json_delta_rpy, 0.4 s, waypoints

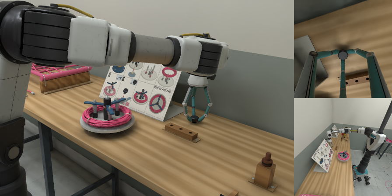R 683 -319 22, 0 0 -100, -86 -51 0, 31, tips 0 -22 199, 19 11 200, -20 11 199. Camera -394 -666 522, 83 44 -35, 48 -88 2

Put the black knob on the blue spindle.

{"arm": {"position": {"x": 0.9, "y": 0.3, "z": 11.3}, "rotation": {"roll": 0.2, "pitch": -0.2, "yaw": -0.6}, "grip": 0.10, "thumb": {"thumb_x": 0.0, "thumb_y": 8.0, "thumb_z": -1.7}, "index": {"index_x": -9.7, "index_y": -6.0, "index_z": -2.7}, "middle": {"middle_x": 8.1, "middle_y": -4.3, "middle_z": -2.1}}}
